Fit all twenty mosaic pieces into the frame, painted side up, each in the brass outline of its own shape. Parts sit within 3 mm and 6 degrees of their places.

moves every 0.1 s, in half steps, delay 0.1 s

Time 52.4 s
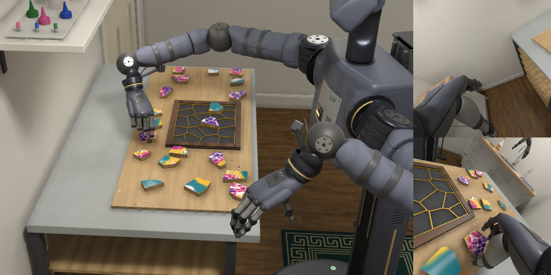C533 R455743643501600500540500408040t515509624i515584625m506544574r490541566l478539560e518681688 L531694478500600500598500519096t515512623i521394624m504394625r487393622l472396602e626676453

hold
R506508501
R506514501500498502500t500504500i500496500
R504518500t500505500i500495500
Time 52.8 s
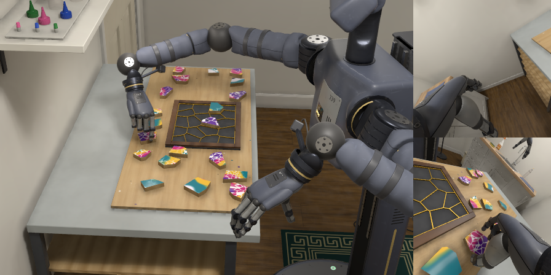C533 R456744643500600500540500408040t515509624i515584625m506544574r490541566l478539560e518681688 L531694478500600500598500519096t515512623i521394624m504394625r487393622l472396602e626676453

R504514500i500495500
R504508500t500504500i500495500
Rt500503500i500495500
Rt500499500i500499500
Rt500503500i500496500
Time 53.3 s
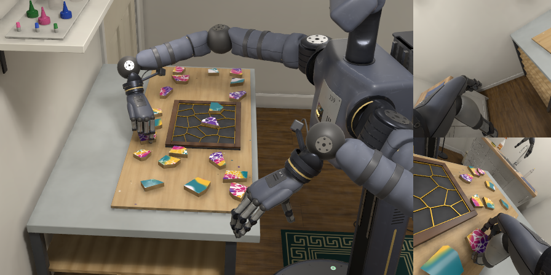C533 R456746643500600500541500409032t515514625i515578626m506544574r490541566l478539560e518682688 L531694478500600500598500519096t515512623i521394624m504394625r487393622l472396602e626676453

R504486502t501509499i501492499m500500497r500500497l501500498
R506472501t501512498i501489498
R519464506m500500497l501500497
R537466512500502500500t501513498i501488498m500500497r500500497l501500497
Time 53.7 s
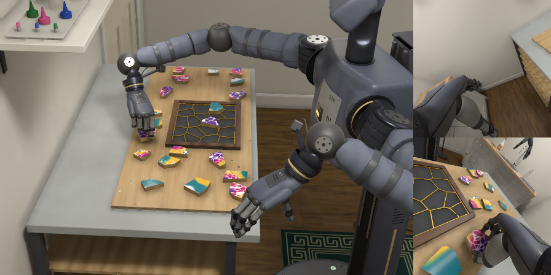C533 R456743643500600500541500409030t515515624i515577625m506544571r490541563l479539558e518681689 L531694478500600500598500519096t515512623i521394624m504394625r487393622l472396602e626676453

R563474522m500500497e531484545
R588484531500502500500t501512499m500500497r500500497l500500498e551488561
R607494539500504500500m500500497r500500497l500500498e564496572
R615498540e576498570
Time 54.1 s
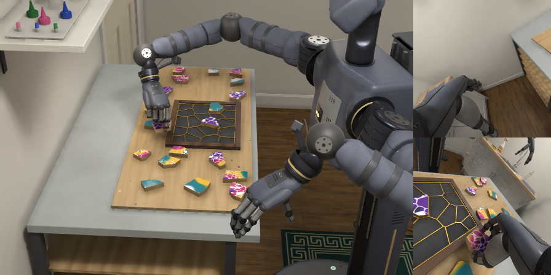C533 R470738648499600501539501408030t515515624i515577625m506544568r491540560l479539555e528677701 L531694478500600500598500519096t515512623i521394624m504394625r487393622l472396602e626677453

R621502541498504498500m500500497r499501497l500501498e581502564
R621500541498504498500
R621502543500504498500
R617504542m500501498r500501499l500501499
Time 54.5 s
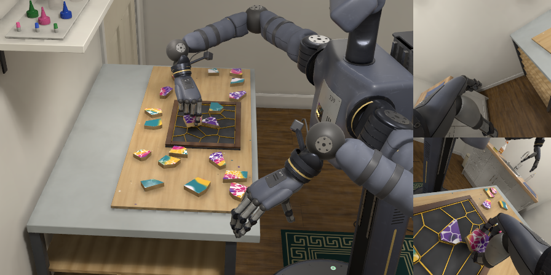C533 R495738657499600500536500407030t515515624i515577625m506544564r490541557l479540552e549677718 L531694478500600500598500519096t515512623i521394624m504394625r487393622l472396602e626676453

R607510539500502498500
R592512533500502498500
R567514523500502498500r500501499l500501499
R542514516
